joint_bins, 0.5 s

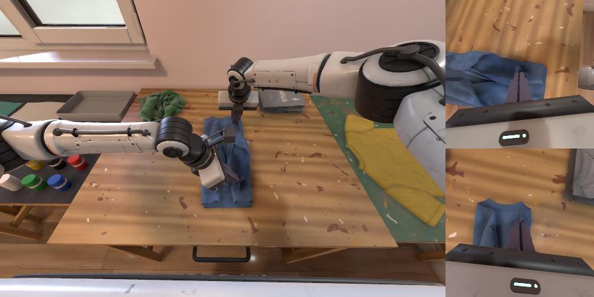R joints 96 2 -119 54 -84 58 53, 660 -42 857, 34 0 -94, 0 -100 0, 4. L joints 76 33 -91 119 68 -59 -163, 392 -29 861, 15 -47 -87, -95 -32 1, 2. Torso joints 341. Base. Camera 146 1 1304, 63 1 -77, 1 -100 0

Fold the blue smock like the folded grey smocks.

129 122 130 124 130 132 129 76 130 132 129 137 127 125 133 61 128 128 128 128
